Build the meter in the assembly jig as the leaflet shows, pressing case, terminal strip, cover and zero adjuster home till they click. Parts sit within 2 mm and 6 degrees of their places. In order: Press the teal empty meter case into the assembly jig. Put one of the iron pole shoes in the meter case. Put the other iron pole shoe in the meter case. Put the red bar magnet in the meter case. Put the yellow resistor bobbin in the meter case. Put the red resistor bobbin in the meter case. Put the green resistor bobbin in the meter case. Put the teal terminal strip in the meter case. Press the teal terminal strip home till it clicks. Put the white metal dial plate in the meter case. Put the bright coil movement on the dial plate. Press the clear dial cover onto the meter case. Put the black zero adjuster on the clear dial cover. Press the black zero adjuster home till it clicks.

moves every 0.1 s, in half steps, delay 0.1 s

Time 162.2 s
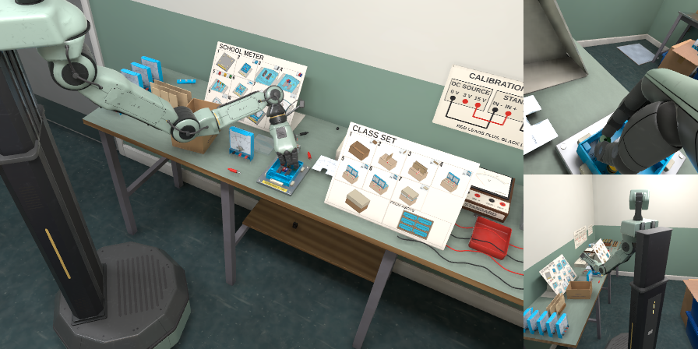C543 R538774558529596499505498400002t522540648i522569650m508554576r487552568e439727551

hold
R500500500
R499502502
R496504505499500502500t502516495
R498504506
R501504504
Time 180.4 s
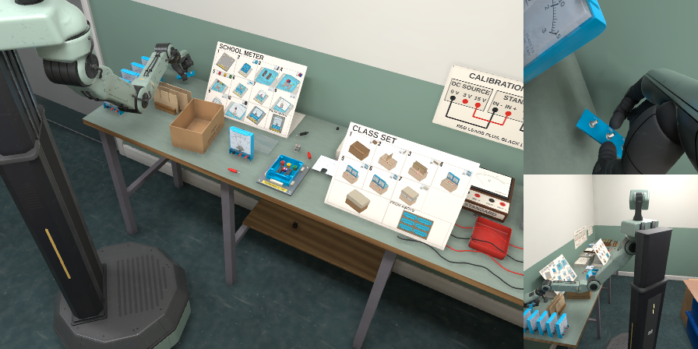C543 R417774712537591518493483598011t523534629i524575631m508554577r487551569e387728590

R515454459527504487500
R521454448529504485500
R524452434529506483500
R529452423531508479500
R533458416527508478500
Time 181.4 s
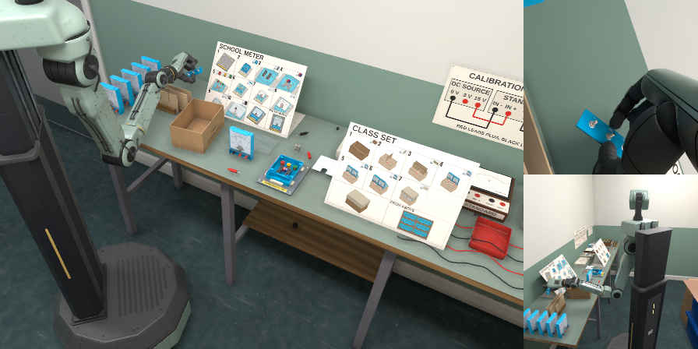C543 R434749675565561546492446583011t523534629i524575631m508554576r487551568e381754544

R543478410501512488500
R546482409498512491500
R547484411495512495500
R549484412495514496500
R551486410492514498500
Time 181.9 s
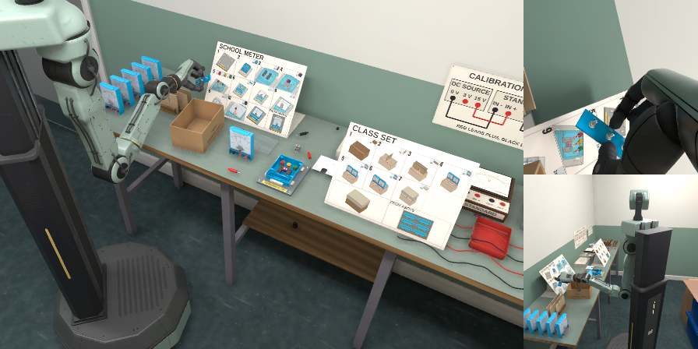C543 R447743649574556539496447584011t523534629i524575631m508554576r487551568e378756528

R553490413489512501500
R555490413491512504500
R555490413490512506500
R557492414488512507500
R559496414488512507500
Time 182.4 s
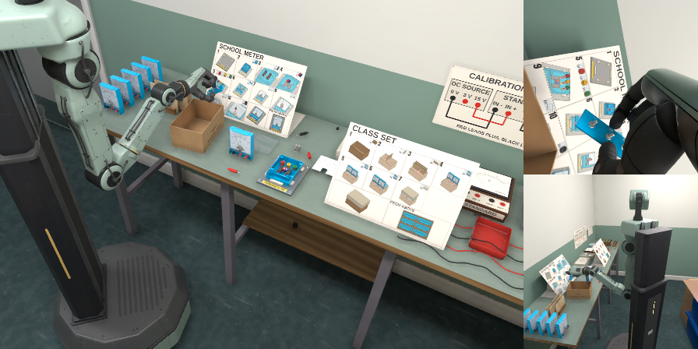C543 R462740624575561526506454588011t523534629i524575631m508554576r487551568e374757520

R559496414489512509500
R561498415489512511500
R562500417489512511500t499503497
R564500418489512511500
R566502419488510513500
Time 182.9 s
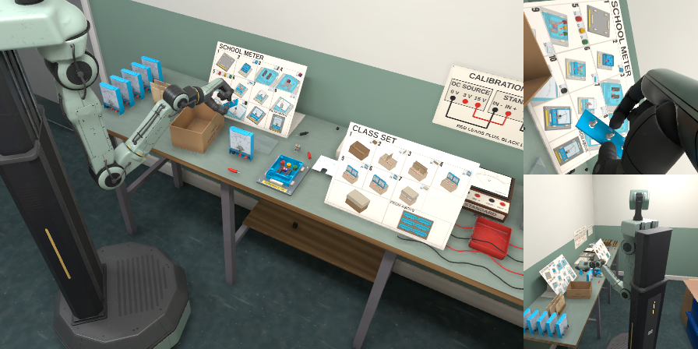C543 R478740600571569513519464591011t523534629i524575631m508554576r487551568e376757522

R568506419489510516500
R568510419489510516500
R568510419490510514500
R567512421490510514500
R567516423491510516500
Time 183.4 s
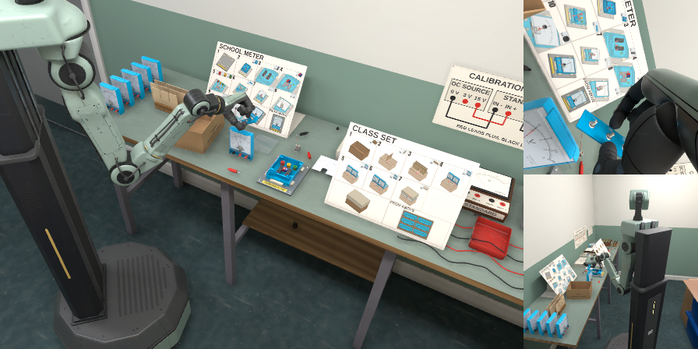C543 R496743577561579500531476592011t523534629i524575631m508554576r487551568e390755525

R566520425493510517500
R568526425492508514500
R566532427492508514500
R563538428494508515500
R559548435496508515500
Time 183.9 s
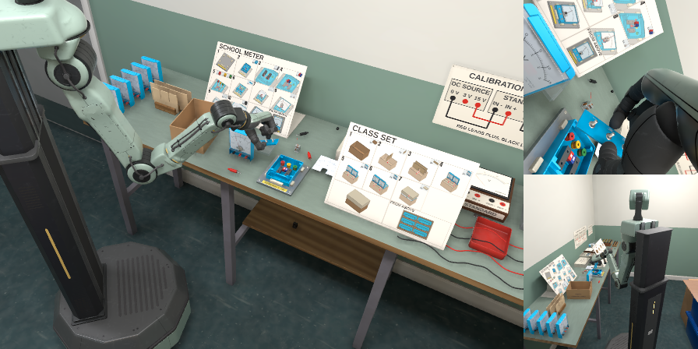C543 R513750557549587492540486591011t523534629i524575631m508554576r487551568e407751524

R555560443496508514500
R541572457495506511500
R523578475495504509500
R509570490
R501554498
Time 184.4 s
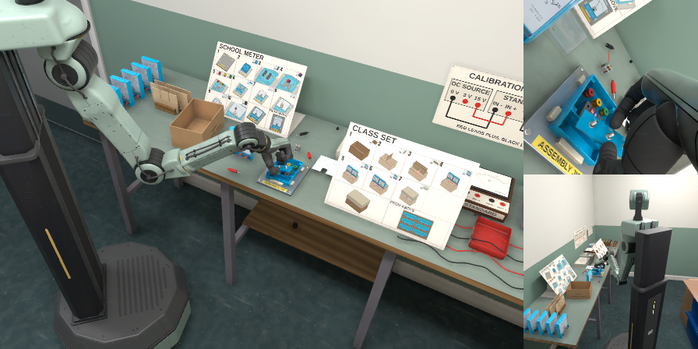C543 R525770543536592486546496589011t522534629i524575631m508554576r487551568e415748521

R498534501500502500500
hold
Rt498501499i501495498
R499500502t499499499i500496498m500499501r500500501
Rm500499503r500499502
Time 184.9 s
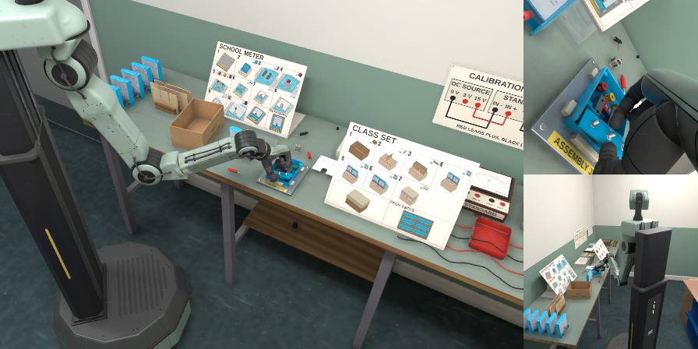C543 R525776543536592485547496588011t522534629i524575631m508554576r487551568e413749521

Rr500499503
Rm500500503
R502500501
hold
hold
